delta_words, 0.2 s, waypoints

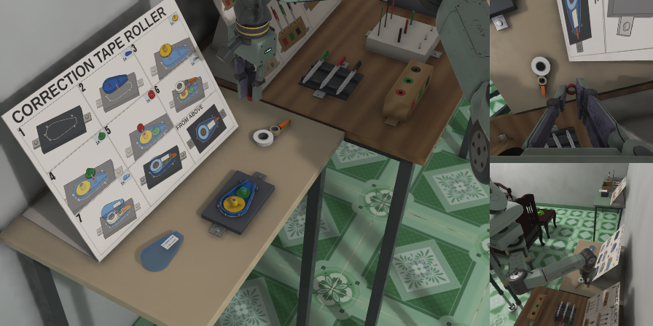R 10 901 1104, 0 100 0, -70 0 72, 16. Camera 1755, 0 71 70, 100 1 0

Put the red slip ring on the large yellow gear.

R right 27 up 9 near 38 tipaway 0 close 3
